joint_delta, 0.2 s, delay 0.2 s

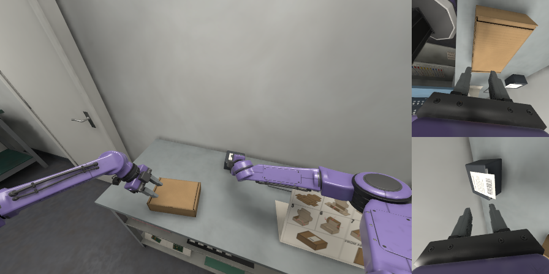R joints 91 49 70 108 -135 -68 29, 636 -205 163, 81 -6 -59, -57 22 -80, 40. L joints 105 60 66 107 -41 -68 -53, 489 168 182, 0 -52 -86, 96 -24 14, 40. Torso joints 833. Base. Camera 136 -9 714, 80 -8 -60, -10 -100 0

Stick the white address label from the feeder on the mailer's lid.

R468515484510385455580500 L501500501501500499503500 T499 B500500500
